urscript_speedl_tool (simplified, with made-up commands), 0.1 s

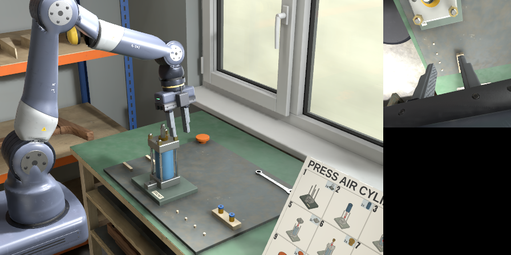R -46 584 1308, 11 98 -14, 78 1 63, 38. Base. Camera 826, -1 40 92, 100 2 0

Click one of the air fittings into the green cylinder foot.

speedl(in_tool([-0.188, 0.040, 0.140, 0.02, -0.33, 0.03]), a=5)
rq_move(167)
set_base([0.000, 0.000, 0.00])
